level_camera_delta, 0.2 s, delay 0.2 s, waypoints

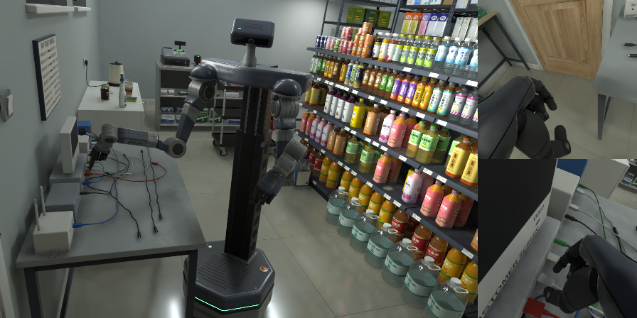R -619 684 1469, -34 93 -12, -30 2 96, 14, tips 16 27 124, 16 67 125, 6 44 69, -10 41 62, -21 39 56. L 118 597 1098, -30 94 16, 46 0 89, 14, tips 17 -27 107, 17 -68 108, 6 -44 74, -10 -40 66, -22 -39 59. Base. Camera 752, 4 37 93, 99 -10 0

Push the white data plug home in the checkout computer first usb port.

R506492502501499499501t499500500i500500500m500500503r500500503l500500502 L501500500500500500501t500501500i500500500m500500501r500500500l500499500 B500500500
